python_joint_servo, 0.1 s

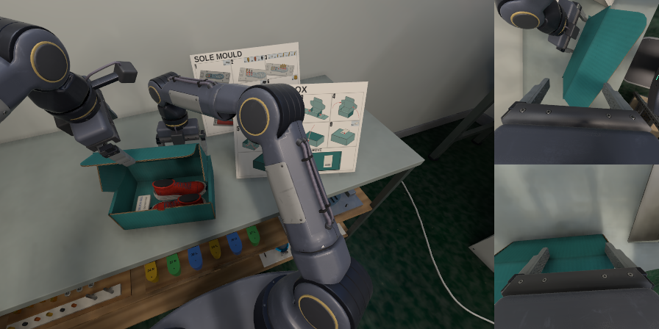R joints -21 54 3 59 -18 81 43, 558 -19 100, -9 2 -100, -24 -97 0, 110. L joints -29 10 4 87 -26 73 -48, 452 97 311, 37 -9 -92, -92 -14 -36, 104. Torso joints 471. Base. Head -21 50. Camera 44 -27 630, 59 -23 -77, -36 -93 0
right.servo_j([-0.370, 0.940, 0.061, 1.023, -0.314, 1.411, 0.755])
right.gripper.move(0.110)
left.servo_j([-0.507, 0.166, 0.078, 1.527, -0.446, 1.278, -0.843])
left.gripper.move(0.104)
torso.move(0.471)
base.move(0.000, 0.000, 0.000)
head.move(-0.373, 0.881)

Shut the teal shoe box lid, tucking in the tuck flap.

right.servo_j([-0.370, 0.939, 0.061, 1.023, -0.314, 1.411, 0.754])
left.servo_j([-0.500, 0.113, 0.075, 1.665, -0.467, 1.163, -0.816])
